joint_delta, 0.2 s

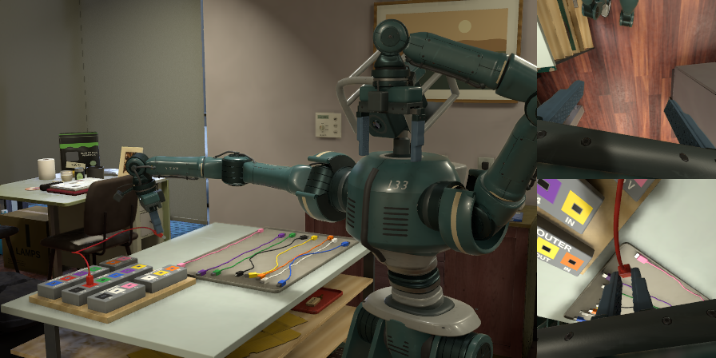R joints 117 85 -116 38 -96 106 -27, 235 -750 147, -24 9 -97, -35 -94 0, 14. L joints 163 37 -115 95 -33 109 -125, 304 178 472, 0 0 -100, 0 100 0, 110. Torso joints 428. Base. Camera 1267 926 633, -65 -74 -17, -75 67 -1

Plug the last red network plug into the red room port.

R504484528503518471589486 B500500500
